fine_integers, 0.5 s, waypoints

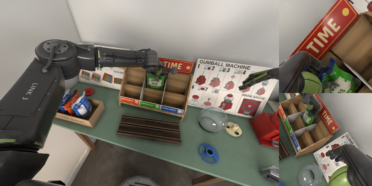R 378 -323 337, 0 1 -100, 89 46 0, 96, tips 15 -12 123, 21 106 124, 4 106 125, -13 107 122, -28 104 102. L 632 -12 196, 21 3 -98, -92 34 -19, 4, tips 18 -36 125, 22 -55 126, 5 -54 124, -13 -57 121, -27 -62 109. Base. Head 9 45. Camera 104 10 582, 70 11 -71, 16 -99 0
37759,-32324,33698,-16342,-26713,-176,9600,1495,-1203,12306,2110,10564,12424,396,10632,12533,-1254,10668,12163,-2814,10436,10223,63213,-1204,19649,-16958,24120,-1506,366,1768,-3572,12541,2160,-5497,12559,458,-5380,12420,-1256,-5747,12142,-2714,-6207,10943,0,0,0,1578,7871

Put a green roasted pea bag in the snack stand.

37745,-32323,33683,-16341,-26712,-178,9600,1492,-1200,12307,2113,10562,12425,393,10631,12533,-1256,10665,12164,-2816,10434,10224,63194,-874,19246,-16950,24122,-1513,0,1684,-4039,12381,2127,-5155,12445,464,-5204,12333,-1253,-5736,12140,-2721,-6201,10944,-2,7,1,1575,7870
